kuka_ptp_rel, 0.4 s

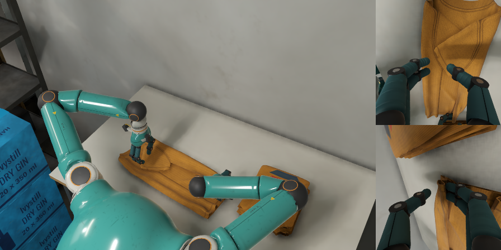R joints 118 50 -89 137 44 -95 -64, 479 -56 42, 70 1 -71, -71 -1 -70, 28, tips 0 -23 146, 12 22 147, -12 22 147. L joints 135 96 -96 134 -74 82 63, 386 262 92, 1 0 -100, 100 0 1, 32, tips 0 25 146, 12 -25 147, -12 -24 147. Torso joints 352. Camera -362 -589 1327, 55 46 -70, 60 -80 -5

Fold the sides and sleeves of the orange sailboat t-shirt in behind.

R: GRIP(11.8)
R: SET_thumb({thumb_x 0.0, thumb_y 6.7, thumb_z 0.0})
R: SET_index({index_x 0.0, index_y -7.7, index_z 0.0})
R: SET_middle({middle_x 0.0, middle_y -7.6, middle_z 0.1})
L: GRIP(32.1)
